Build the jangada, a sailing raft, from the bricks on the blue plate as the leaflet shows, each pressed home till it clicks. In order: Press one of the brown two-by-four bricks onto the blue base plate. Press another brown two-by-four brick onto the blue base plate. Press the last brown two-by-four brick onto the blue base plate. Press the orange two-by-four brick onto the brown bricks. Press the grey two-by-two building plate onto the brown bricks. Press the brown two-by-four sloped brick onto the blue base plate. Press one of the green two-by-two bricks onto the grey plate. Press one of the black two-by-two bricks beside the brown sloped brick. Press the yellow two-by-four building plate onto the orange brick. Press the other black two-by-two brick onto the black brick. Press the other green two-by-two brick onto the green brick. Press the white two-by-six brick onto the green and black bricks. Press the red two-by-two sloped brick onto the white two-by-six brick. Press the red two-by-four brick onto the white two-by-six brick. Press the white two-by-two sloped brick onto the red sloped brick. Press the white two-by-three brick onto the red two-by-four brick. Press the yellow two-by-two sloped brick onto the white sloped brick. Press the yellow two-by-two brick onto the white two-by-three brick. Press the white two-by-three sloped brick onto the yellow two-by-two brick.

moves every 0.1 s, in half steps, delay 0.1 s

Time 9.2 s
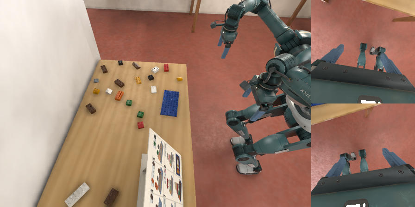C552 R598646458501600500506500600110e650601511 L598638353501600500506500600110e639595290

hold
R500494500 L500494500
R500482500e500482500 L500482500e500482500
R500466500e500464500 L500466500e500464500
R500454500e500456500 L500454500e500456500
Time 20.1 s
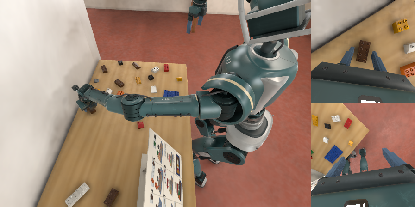C552 R559627486501600500564500577110e632582498 L410701394477594525573500568052e483625342

hold
hold
hold
L500500500500500500460
L500500500500500500460
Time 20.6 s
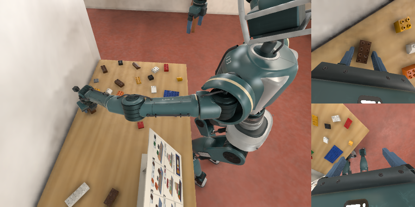C552 R559627485500600500564500577110e632582498 L410702394477594525573500568052e484626343

L500500500500500500460
L500500500500500500460
hold
hold
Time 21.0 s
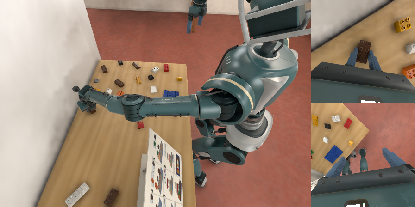C552 R559627485500600500564500577110e632582498 L410702394477594525573500568031e484626343

L500492500
L502478499
L510466503500504500500
L525462506499514498500e496464472
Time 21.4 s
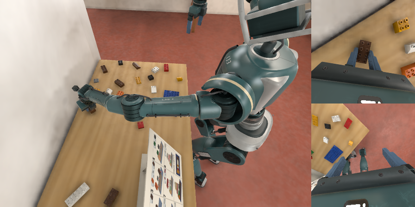C552 R559627486501600500564500577110e632582498 L410699394476594525574500568031e483623340

L554470515499530498500
L585484523500548500500
L608494530500562500500
L623498535499572498500
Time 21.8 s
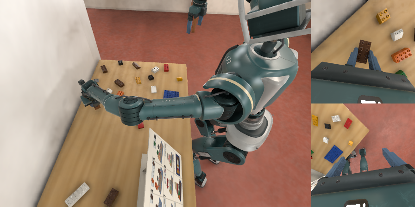C552 R559627486500600500564500577110e632582498 L421694398482594530586500550031e483618332

L630500537499576498500e505492471
L633500536499578498500
L633500536500578500500
L635502533500578500500
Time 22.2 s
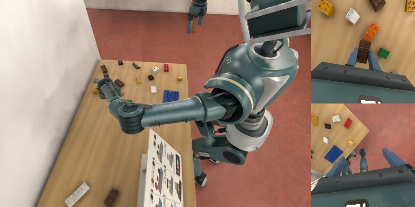C552 R559627485500600499564500577110e632582498 L448693405501594534600500497031e484616325

L632500532499578498500e497500516
L632500532499578498500e494498532
L630500532500578500500e494500538
L629500529500576500500e495506551
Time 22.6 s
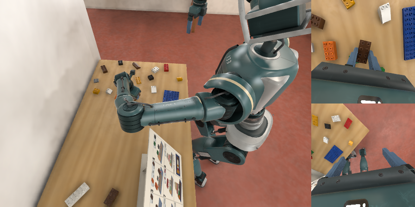C552 R559627486501600500564500577110e632582498 L481693413522594526577500436031e483617329

L628500527499576498500e495502559
L626502527500576500500
L620502528498574501500
L611502525498570501500
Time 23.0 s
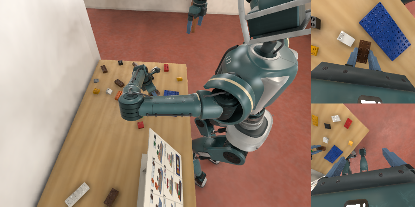C552 R559627486501600500564500577110e632582498 L508693419533594510529500404031e483618345

L595504522500560500500
L576510516500548500500e513504566
L550514510500532500500
L524518507500514500500
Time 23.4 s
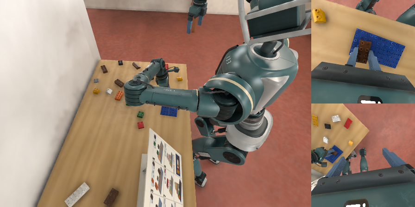C552 R559627485500600500564500577110e632582498 L526694424534594497490500400031e485619357

L507516502499504498500
L500510500
L500504500
hold
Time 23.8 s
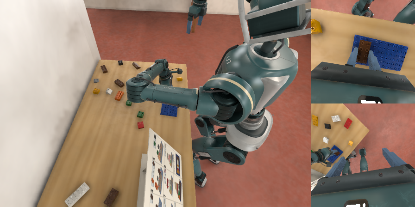C552 R559627485501600500564500577110e632582498 L530697424534594494484500401031e486621360

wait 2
L499502503
L498504505501498497500
L498506505
L499508503
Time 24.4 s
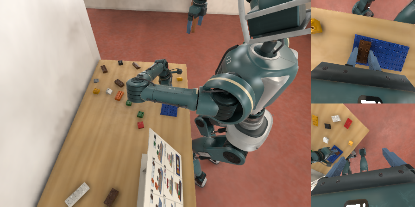C552 R559627486500600500564500577110e632582498 L529698425535594494484500401031e486621360

hold
hold
hold
L500502500500502500500
L501504502
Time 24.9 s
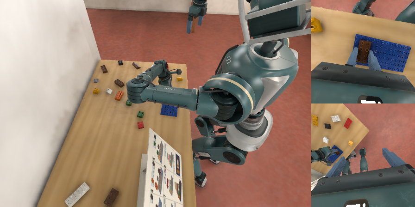C552 R559627485500600500564500577110e632582498 L529699425535593495484500401031e486622360

L501512502
L500520500
L500524500499500498500
L499526498
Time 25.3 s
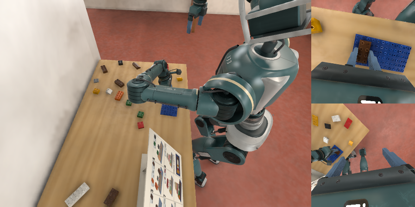C552 R559627485500600500564500577110e632582498 L529700425536593494484500401031e486623361

L499522498499500503500
L499520498499500504500
L499512498
L501504497501500502500
L502502499
hold
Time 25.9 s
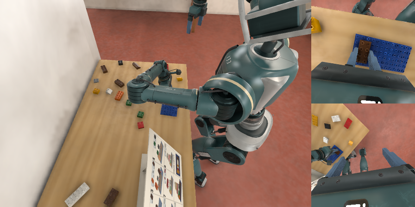C552 R559627486501600499564500577110e632582498 L529700425536593494484500401031e486623361

L500502500
hold
L499502498501500502540
L499502498501500502540
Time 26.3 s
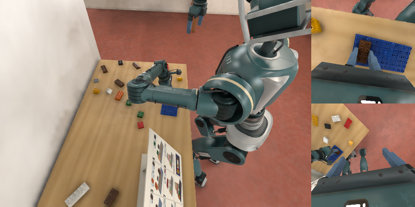C552 R559627486500600500564500577110e632582498 L530700425536593494484500401031e486623361

L500500500500500500540
L500500500500500500539
L500500500
hold
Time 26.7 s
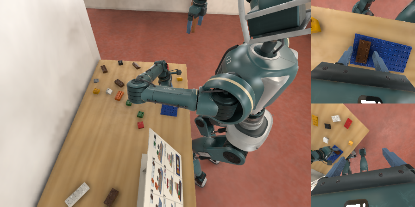C552 R559627485500600500564500577110e632582498 L530700425536593494484500401068e486623361

hold
hold
L500498500
L500488500
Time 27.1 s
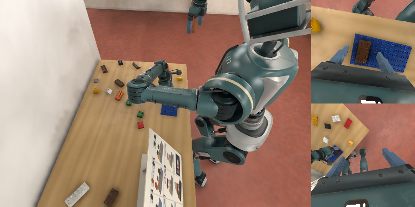C552 R559627485500600500564500577110e632582498 L529700425535593494484500401085e486623361

L500474500
L500458500e497474497
L501448502e496468495
L500456500e497472499
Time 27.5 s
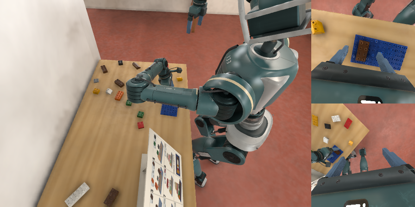C552 R559627485500600500564500577110e632581498 L529693425535593494484500401085e486618360

L500472500e499484498
Re500500500 L500486500
hold
hold
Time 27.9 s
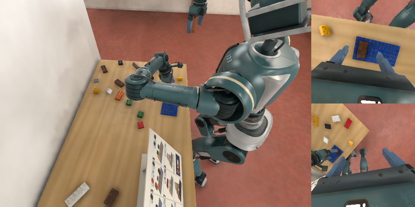C552 R559627485501600500564500577110e632582498 L529688425535593494484500401085e485617359

hold
hold
Le501520496
L503500501e502544493
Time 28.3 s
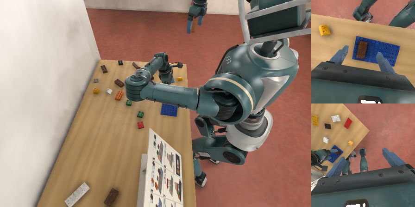C552 R559627485500600500564500577110e632582498 L529687425535593494484500401085e485617359

Le504560488
Le507560491
L501500502500502500500e511558494
Le513560495
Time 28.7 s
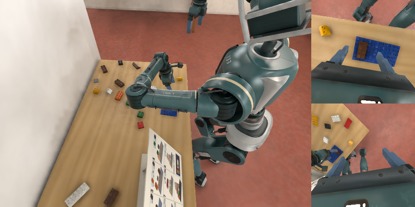C552 R559627485500600500564500577110e632582498 L530687425536593494484500401085e487631357

L501500502e518562496
L501500502501500502500e518554498
L500500500e510528499
hold
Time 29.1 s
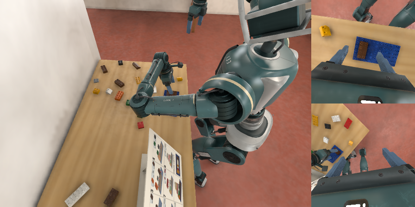C552 R559627485500600500564500577110e632582498 L530687425535593494484500401085e490642356

hold
L500488500500494500500
L501472502501488502500
L501446502499478504500
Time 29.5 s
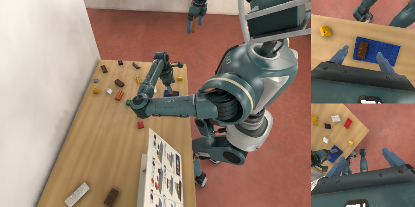C552 R559627486501600500564500577110e632582498 L529685425535593495487500401085e489640356

L498422501500468506500
L494400496501456508500
L491390486500446511500
L478400461496438512500
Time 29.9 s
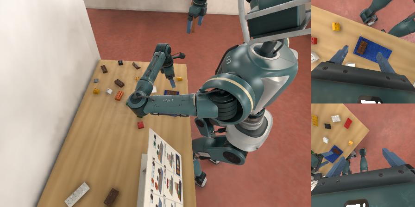C552 R559627486501600499564500577110e632582498 L528667425530595505515500401085e486631353

L464420434495434510500
L451452409494434508500
L445480392493438509500
L443498387492444507500
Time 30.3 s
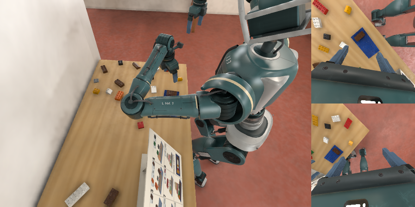C552 R559627485500600499564500577110e632582498 L520652409517598513559500420085e483624333

L442504385491446505500
L442506383489448506500e539474363
L442506383489448504500e553470362
L444506384490446501500e567468372
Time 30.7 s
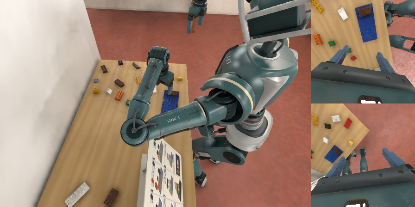C552 R559627485500600499564500577110e632582498 L508652387507599512584501446085e488620310

L444506382488446502500
L442504383488448502500
L442504385490448501500
L444504384489446500500
